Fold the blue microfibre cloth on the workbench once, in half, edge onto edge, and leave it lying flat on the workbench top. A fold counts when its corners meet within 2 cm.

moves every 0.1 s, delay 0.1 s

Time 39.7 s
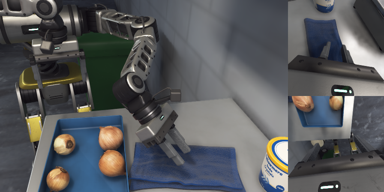C534 R440589397500600500407500464110e368532394 L524612350563570466453500411035e499563439

L500501499500500500493
L501508494
L503515487
L504519482
L504519482
L503517488
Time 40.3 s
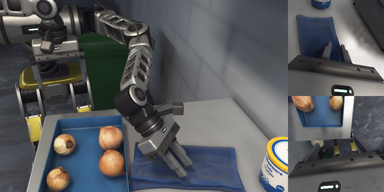C534 R440589397500600500407500464110e368532394 L526619344563570467454500411028e494568435

L503515495
L502510499
L501506500
L501503502
L502501504500500500490
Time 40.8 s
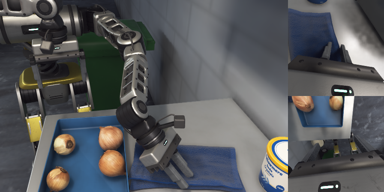C534 R440589397500600500407500464110e368532394 L527625342563570466453500411028e488573431

L504500505
L503500505500500500490
L502500505
L502500504500500500495
L502500502500500500495
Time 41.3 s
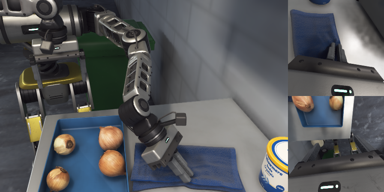C534 R440589397500600500407500464110e368532394 L528625344564569466453500412003e492572433

L502500502
hold
hold
L499500499500500500490
hold
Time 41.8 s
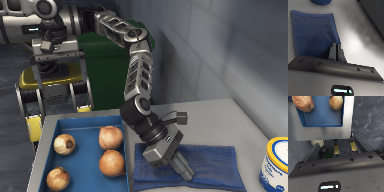C534 R440589397500600500407500464110e368532394 L529625345564569466454500411003e493572434

hold
L500501500
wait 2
L501494502
L501487504
L502482507
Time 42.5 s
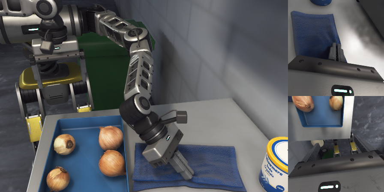C534 R440589397500600500407500464110e368532394 L529623346564569466454500411003e493571434

L503481509
L504480507
L504482505
L503487499
L502494494
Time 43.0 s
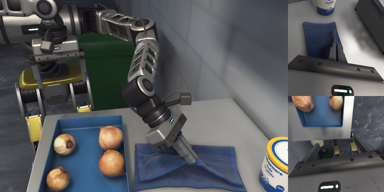C534 R440589397500600500407500464110e368532394 L530613349564569466454500411003e499565439

L501498494
hold
hold
hold
L498504497
L497509495
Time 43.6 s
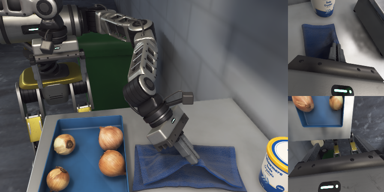C534 R440589397500600500407500464110e368532394 L531612347564569467454500411003e497565437

L496512493
L496513493
L496514494
L498515496
L499513496
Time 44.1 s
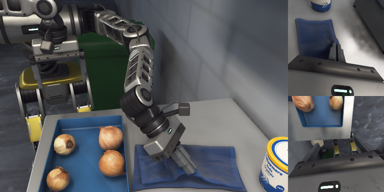C534 R440589397500600500407500464110e368532394 L529618344564569467454500411003e492569434

L499511497
L499506498
L500502500
hold
hold
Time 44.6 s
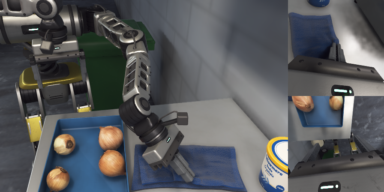C534 R440589397500600500407500464110e368532394 L528623343564569466454500411003e490572432

L500500500
L500500500500500500521
hold
L500499500
hold
hold
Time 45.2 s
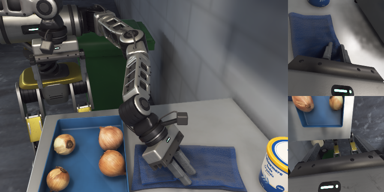C534 R440589397500600500407500464110e368532394 L528623343564569467454500411024e490572432

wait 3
L500495499
L499488498
L495477501503504498500
L491470504507508496512
L489479506509510496500
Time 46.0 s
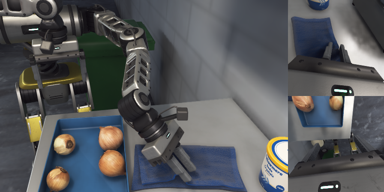C534 R440589397500600500407500464110e368532394 L527617343564569466452502413024e491569433

L487493505511511497500
L486500504512513499500
L484500504511515501500
L483500504511517503500
L483501504511518505500
